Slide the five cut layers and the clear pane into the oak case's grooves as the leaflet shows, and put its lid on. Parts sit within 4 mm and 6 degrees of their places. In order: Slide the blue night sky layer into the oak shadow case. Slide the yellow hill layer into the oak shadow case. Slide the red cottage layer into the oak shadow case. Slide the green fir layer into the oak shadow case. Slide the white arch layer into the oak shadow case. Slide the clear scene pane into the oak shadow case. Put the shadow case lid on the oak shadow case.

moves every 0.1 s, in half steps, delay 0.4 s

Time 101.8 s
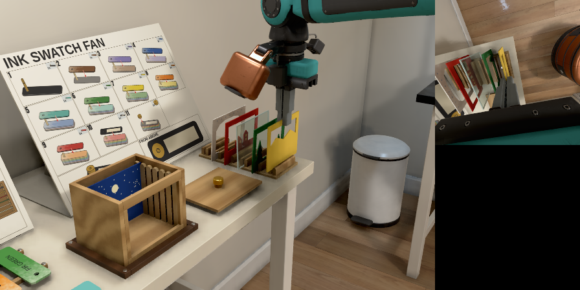C523 R531587484500600500580500440001

R416422429
R399454414497500503500
R389480405
R385492403497500503500
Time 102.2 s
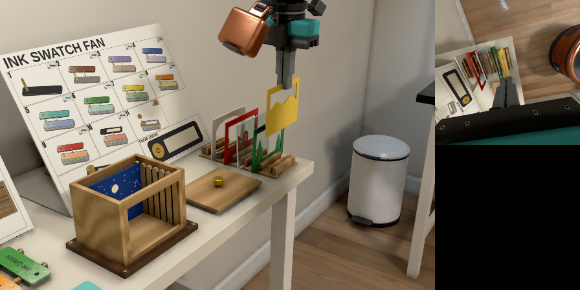C523 R530568483500600500580500440001

R383496402497500503500
R383498402497500503500
R385498400495500504500
R385498400
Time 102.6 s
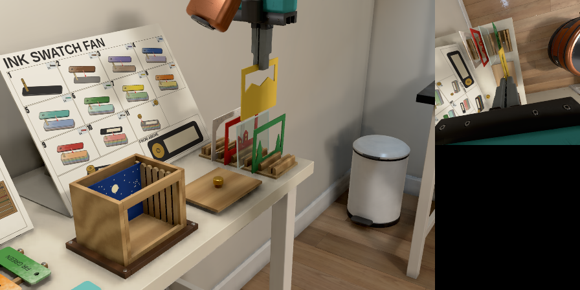C523 R516558471499600499580500440001

R386498402495500504500
R386496402
R385498403495500504500
R386500405
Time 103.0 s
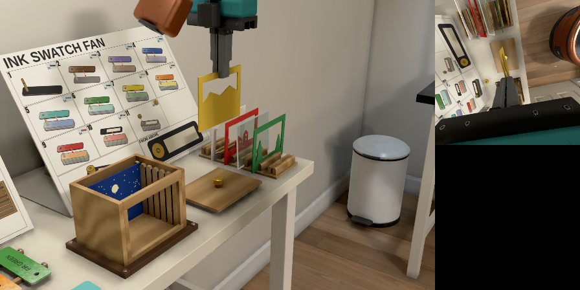C523 R498558456498600498580500440001

R394504408
R406514419497500503500
R431522438
R457526460
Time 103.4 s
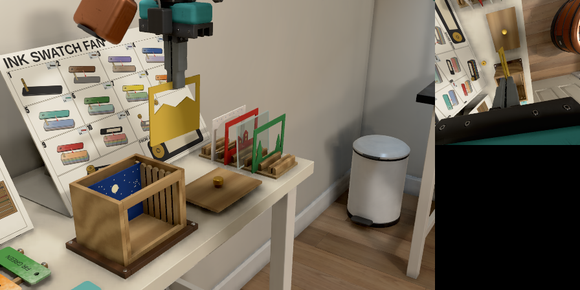C523 R479558441497600496580500440001

R479522481
R492512491
hold
hold
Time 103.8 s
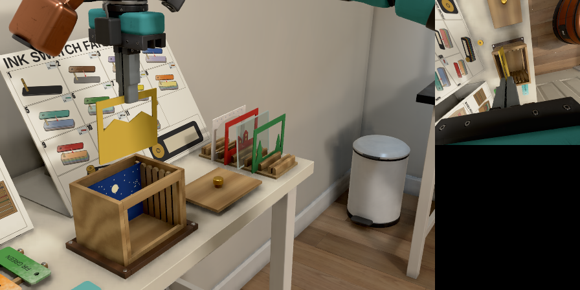C523 R464560428496600495580500440001

hold
hold
hold
hold
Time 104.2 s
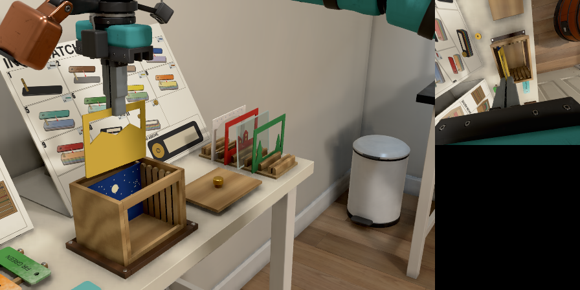C523 R461563425496600494580500440001

R506496501
hold
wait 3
R503502500
R501510502
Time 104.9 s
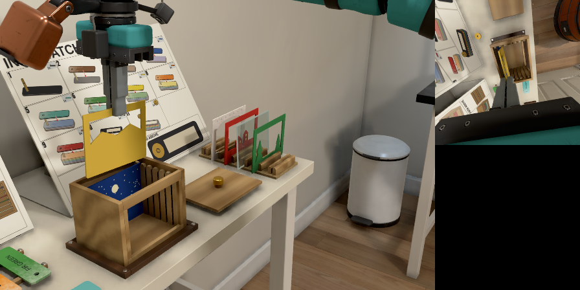C523 R461563425496600494580500440001

R503514503
R505518503
R505518503
R506520501
R499528496507500496500
R497540490514500491500
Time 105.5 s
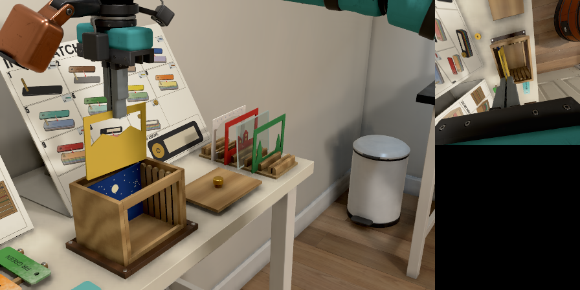C523 R461564426496600494580500440001

R496560488
R496576493
R503586497503500497500
R503588500
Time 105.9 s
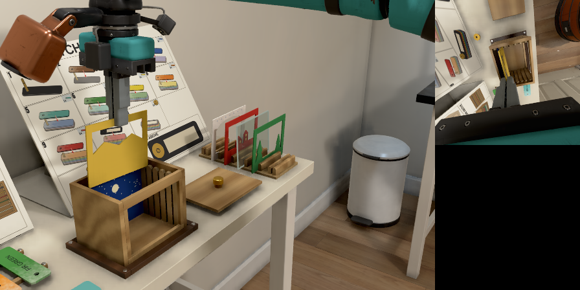C523 R461568426496600494580500440001

R503574497
R503558497
R503536497
R503522500
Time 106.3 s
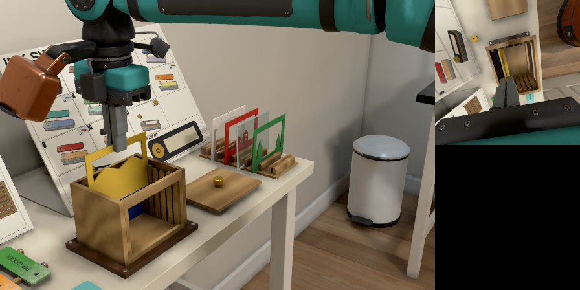C523 R460579425500600500580500440001

R503510500
hold
hold
hold
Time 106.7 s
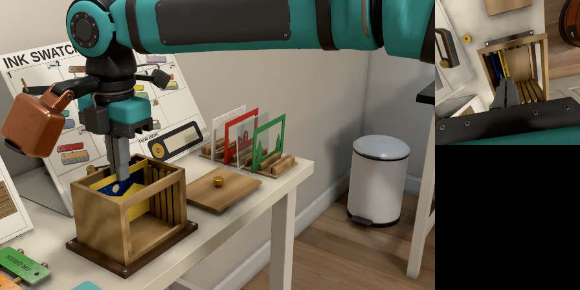C523 R460590425500600500580500440001

R502496499500500500510
R502496499500500500506
R502494499
R502480499
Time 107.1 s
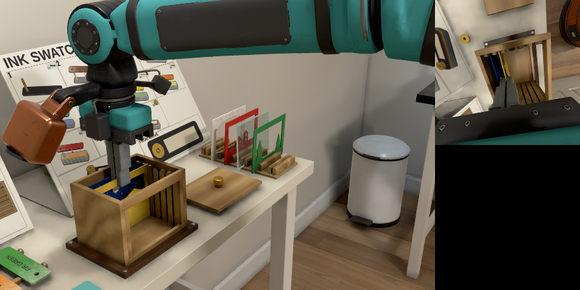C523 R460591425500600500580500440001

R503462500
R508438506
R517428517
R535438546
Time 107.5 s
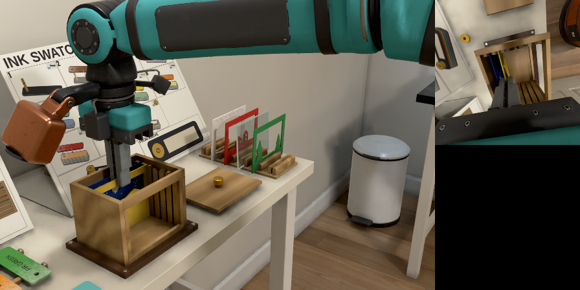C523 R460591425500600500580500440004

R556458578500500500514
R573478603
R582490616
R585494619
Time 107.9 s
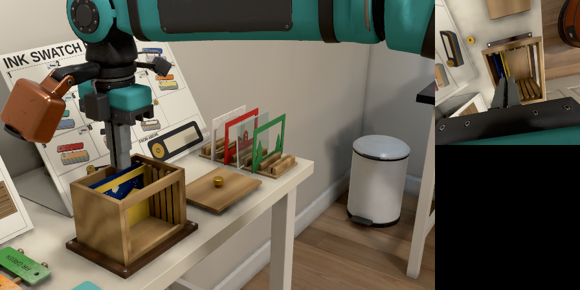C523 R461583426500600500580500440004

R585496619
R585496619
R585498619
R586498621
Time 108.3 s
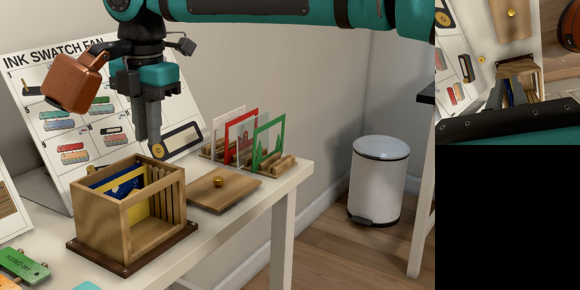C523 R472579441500600500580500440018

R586498621
R586496621
R586496621
R586496621
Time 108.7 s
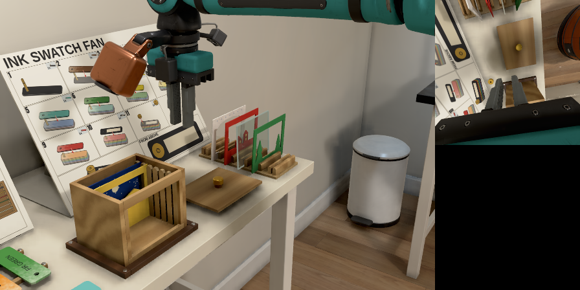C523 R484579460500600500580500440018

R583500618
R577510607
R567524592
R547532564
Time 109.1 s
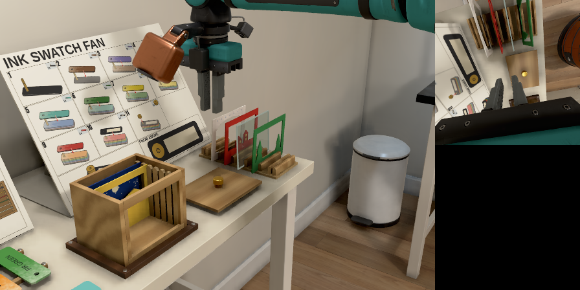C523 R497579479500600500580500440018

R529538538
R513528515
R507514505
hold
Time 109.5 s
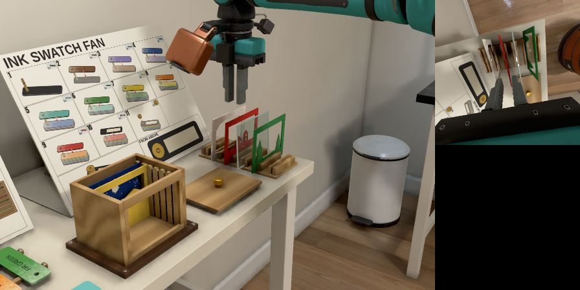C523 R508581496500600500580500440018

hold
hold
hold
hold
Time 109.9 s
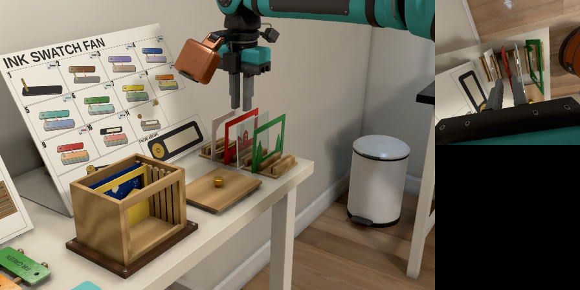C523 R511586499500600500580500440018

hold
R500496497
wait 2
R500510497
R502522499
R502532499
R502532499
R502524499
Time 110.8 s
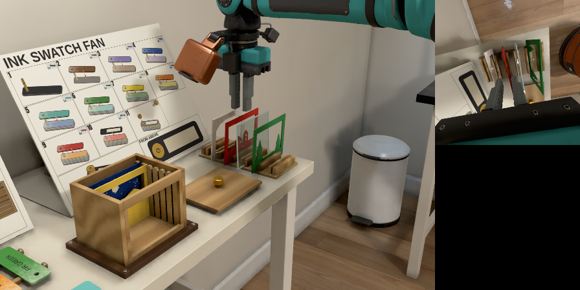C523 R511586499500600500580500440018

hold
hold
R503498497501500502482
hold
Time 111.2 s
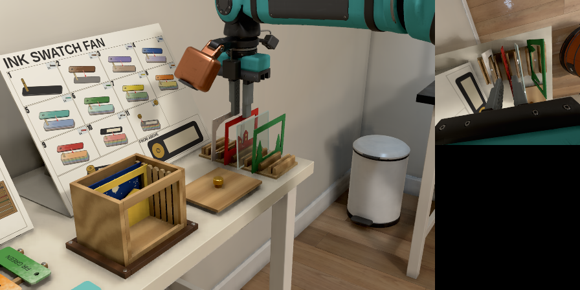C523 R511590499500600500580500440018

hold
R502496499500500500500
R500494500
R500480500
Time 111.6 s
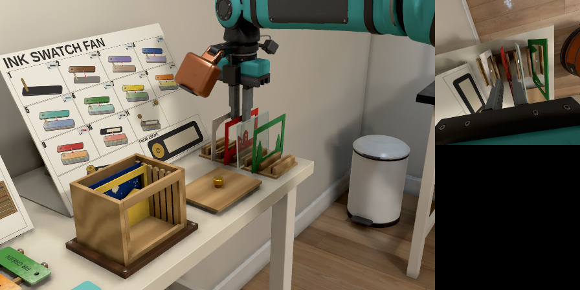C523 R510592499500600500580500440010

R502460499
R502428499
R503398497
R499374496
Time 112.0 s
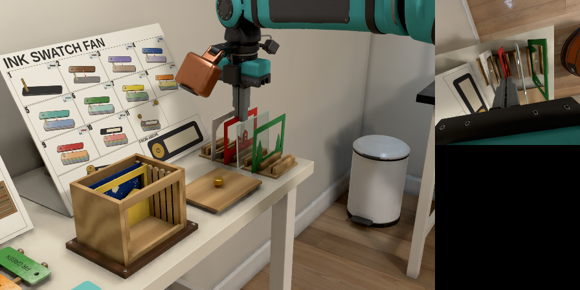C523 R511592499500600500580500440001

R496364488
R482368468
R466386440498500501500
R448418411
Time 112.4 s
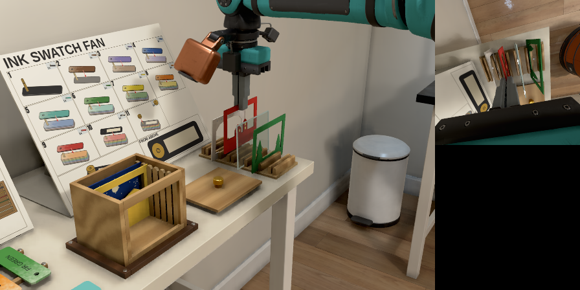C523 R510584499500600500580500440001

R433450389497500503500
R427476379
R423490374497500503500
R423496371497500503500
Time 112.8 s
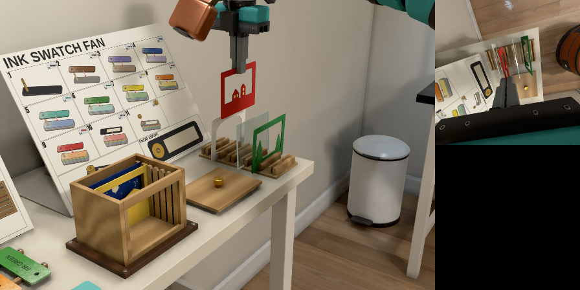C523 R508564496500600500580501440001

R423496371495500504500
R423496371
R423498371495500504500
R423496371
